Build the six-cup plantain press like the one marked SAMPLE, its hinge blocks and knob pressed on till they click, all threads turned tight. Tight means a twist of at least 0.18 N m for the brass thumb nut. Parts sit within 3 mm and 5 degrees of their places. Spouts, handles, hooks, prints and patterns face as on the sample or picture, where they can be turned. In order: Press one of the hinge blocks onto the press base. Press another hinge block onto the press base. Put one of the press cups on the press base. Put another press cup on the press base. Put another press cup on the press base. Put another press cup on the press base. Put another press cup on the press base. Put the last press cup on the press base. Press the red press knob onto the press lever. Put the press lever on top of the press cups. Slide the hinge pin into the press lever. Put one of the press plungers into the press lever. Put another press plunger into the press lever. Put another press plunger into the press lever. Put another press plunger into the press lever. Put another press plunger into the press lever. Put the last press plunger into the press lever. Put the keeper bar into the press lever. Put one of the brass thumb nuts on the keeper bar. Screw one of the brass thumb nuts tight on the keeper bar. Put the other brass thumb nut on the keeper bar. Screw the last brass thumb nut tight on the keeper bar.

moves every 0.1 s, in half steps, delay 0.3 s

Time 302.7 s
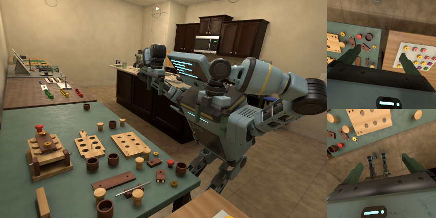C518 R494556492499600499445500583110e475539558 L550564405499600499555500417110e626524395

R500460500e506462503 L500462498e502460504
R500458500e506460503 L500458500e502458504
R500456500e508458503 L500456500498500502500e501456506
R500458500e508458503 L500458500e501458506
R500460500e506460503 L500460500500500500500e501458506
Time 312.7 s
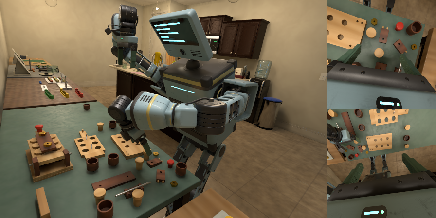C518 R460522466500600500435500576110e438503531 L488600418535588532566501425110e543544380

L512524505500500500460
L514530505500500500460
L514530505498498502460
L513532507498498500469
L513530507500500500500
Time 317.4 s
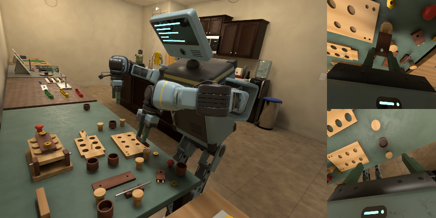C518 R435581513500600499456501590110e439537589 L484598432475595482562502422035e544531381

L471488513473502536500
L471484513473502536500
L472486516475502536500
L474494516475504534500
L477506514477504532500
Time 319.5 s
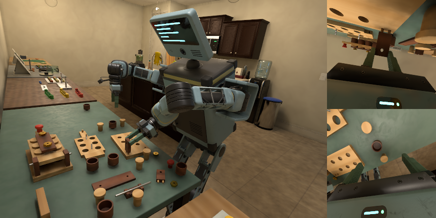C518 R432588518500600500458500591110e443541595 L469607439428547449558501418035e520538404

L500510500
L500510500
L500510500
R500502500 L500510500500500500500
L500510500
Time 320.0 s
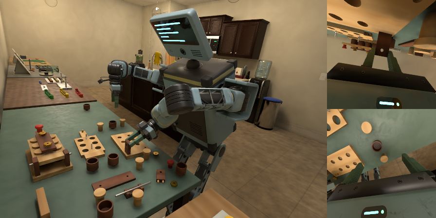C518 R432588518500600500458500591110e443541595 L469609439428547449558501418035e520540405

hold
hold
L500504500
L500500500
L500498500
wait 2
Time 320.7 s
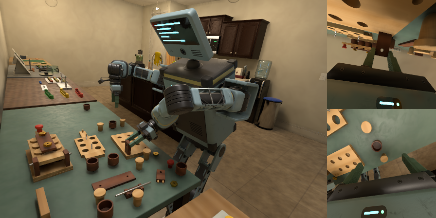C518 R432588519500600500458500591110e443541595 L469609439427546449558501418035e520540405

L500498500500500498513
hold
hold
hold
hold
hold
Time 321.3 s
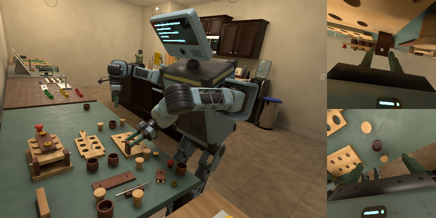C518 R432588518500600500458500591110e443541595 L469609439428546449558500418048e520540405

L500478500
L502454498
L505442492502494500500e511452493
L511444485502488496500e510440503
L520468476505478494500e508458499
L529498466507468493500e504480498
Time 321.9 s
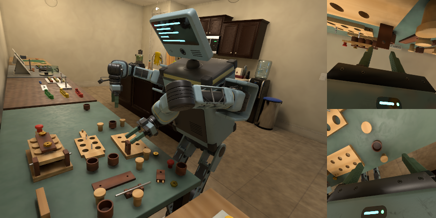C518 R432588518500600500458500591110e443541595 L469604439428547449558501418048e521536404

L536516461509464491500e502488500
L538518461509464491500e505498492
L541520464509464493500e505508488
L545520464511466493500e507498493
L549522464511466493500e512496483
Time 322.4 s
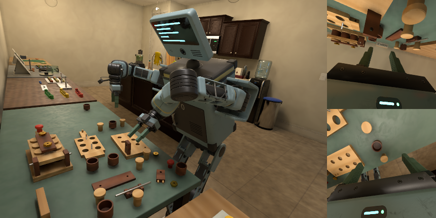C518 R432588518500600500458500591110e443541595 L476598432443554437575501434048e523527404

L551518464510466495500e514492483
L555518465510464495500e513490485
L559520467512464495500e518498478
L561518465512464497500e527508462
L563520466512466497500
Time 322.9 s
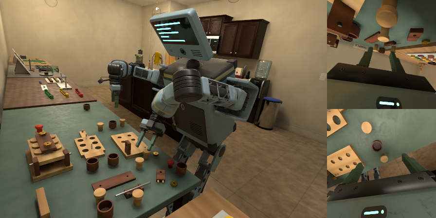C518 R432588518500600500458500591110e443541595 L489603422469563429592502462048e525526401

L563528469512468497500
L559532473510470499500
L540538481506480499500
L519538492502490498500
L504524498
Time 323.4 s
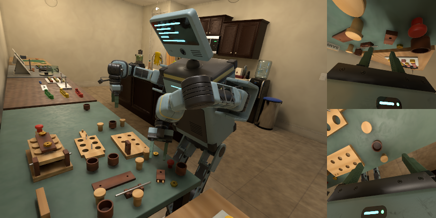C518 R432588518500600500458500591110e443541595 L508610413497573432600501497048e533529391

L500508502
hold
hold
L500518500
L498534500
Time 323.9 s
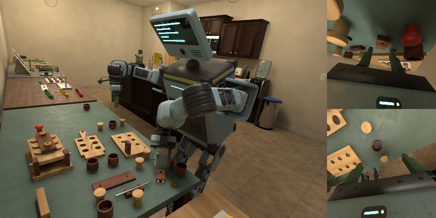C518 R432588519500600500458500591110e443541595 L512617411502574433600501504048e535535388

L498538502
L498532502
L500520502502502500500
hold
L500500500
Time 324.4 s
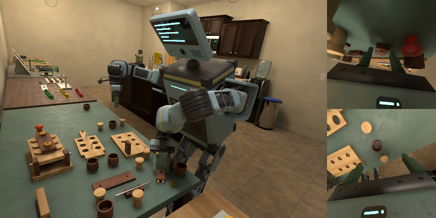C518 R432588518500600500458500591110e443541595 L511623411502574433600500504048e533539389

L500500500500500500460
L500500500500500500460
L500500500500500500460
hold
hold
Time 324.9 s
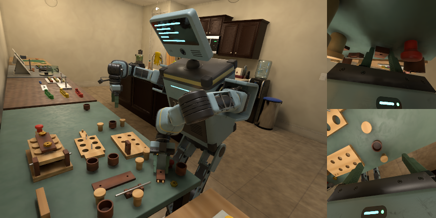C518 R432588518500600500458500591110e443541595 L511625411502575433600501503041e533541389

hold
L500478500
L500452500
L500436500
L500432500500500500500
L495434508508504499500
L488440517518510498500
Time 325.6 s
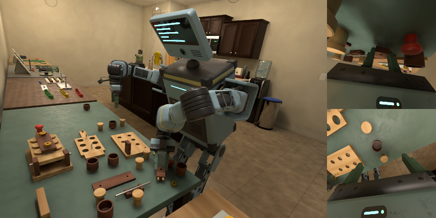C518 R432588518500600500458500591110e443541595 L511620411502575434600501503035e534537388

L481458530529518495500
L477476538539524493500
L474488542543526494500
L474492544543526492500
L476492544543526490500e528510478
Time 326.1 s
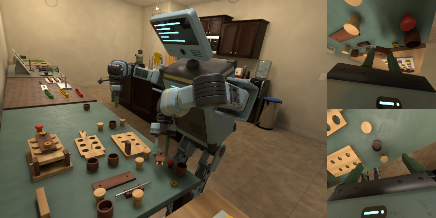C518 R432588518500600500458500591110e443541595 L509604414499581441600500497035e542526384

L476492544543526488500e522514482
L478490546541526486500
L480490546540528483500
L480488544540528481500
L482488543540526479500
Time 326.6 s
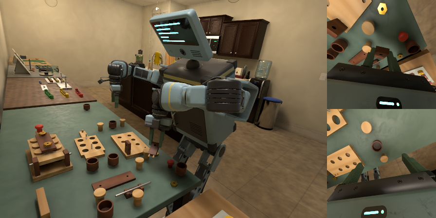C518 R432588519500600500458500591110e443541595 L502600427496598483595499470035e550528378

L484486543538526477500
L484486543536526475500
L484486541534526475500
L484484539533526473500
L486482539531526471500
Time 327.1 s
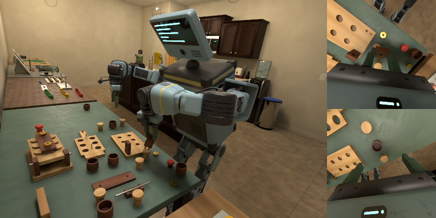C518 R432588518500600500458500591110e443541595 L497597439514597520584499446035e546537379

L487486537529526470500
L487496533527526472500e447532553
L487512529524522474500e453534554
L492538519516514483500
L497558508507506493500
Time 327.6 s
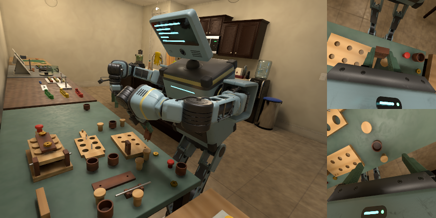C518 R432588518500600500458500591110e443541595 L493593449542582539569499428035e533547389

L500558502
L500546500
L500526500
hold
hold
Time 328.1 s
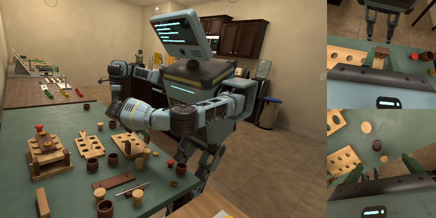C518 R432588518500600500458500591110e443541595 L490601454561566544558501419035e526557398

hold
L500502498
L502506498
L502508498
L500510500
L500510500
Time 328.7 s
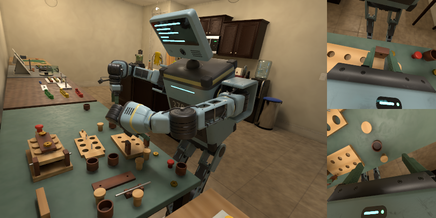C518 R432588518500600500458500591110e443541595 L490606454560567544558501419035e526559398

L500510500
L500510500
L500510500
L500510500
L500510500
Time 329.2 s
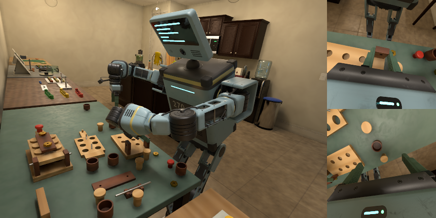C518 R432588519500600500458500591110e443541595 L491609454560567544558501419035e526560398

L500510500
hold
hold
L502514500
L502518500
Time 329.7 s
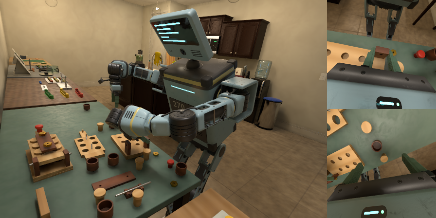C518 R432588519500600500458500591110e443541595 L490610454561566544558501419035e526561399

hold
L500516500
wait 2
L500508500
L500500500
L500498498
hold
